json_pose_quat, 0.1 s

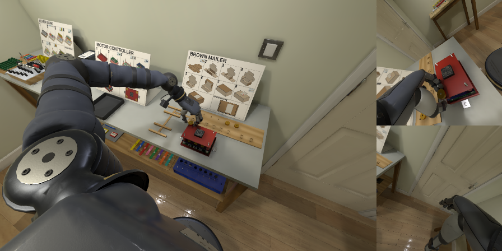R 357 -452 332, 0 0 -100, 100 0 0, 96, tips 15 -12 123, 21 106 124, 4 106 125, -13 107 122, -28 104 102. L 477 324 92, -2 3 -100, -38 92 3, 30, tips 15 -24 124, 24 -70 125, 7 -69 125, -10 -41 66, -21 -39 59. Base. Head 38 50. Camera 110 48 623, 50 40 -77, 62 -78 0
{"right": {"position": [0.357, -0.452, 0.332], "rotation": [0.000, -0.707, -0.707, 0.000], "gripper": 0.096, "thumb": [0.015, -0.012, 0.123], "index": [0.021, 0.106, 0.124], "middle": [0.004, 0.106, 0.125], "ring": [-0.013, 0.107, 0.122], "little": [-0.028, 0.104, 0.102]}, "left": {"position": [0.477, 0.324, 0.092], "rotation": [0.006, 0.196, -0.981, -0.015], "gripper": 0.030, "thumb": [0.015, -0.024, 0.124], "index": [0.024, -0.070, 0.125], "middle": [0.007, -0.069, 0.125], "ring": [-0.010, -0.041, 0.066], "little": [-0.021, -0.039, 0.059]}, "base": [0.000, 0.000, 0.000], "head": [0.670, 0.880]}

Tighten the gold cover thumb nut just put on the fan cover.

{"right": {"position": [0.357, -0.452, 0.331]}, "left": {"position": [0.476, 0.323, 0.092], "rotation": [0.006, 0.344, -0.939, -0.014], "index": [0.025, -0.070, 0.125]}, "head": [0.667, 0.880]}
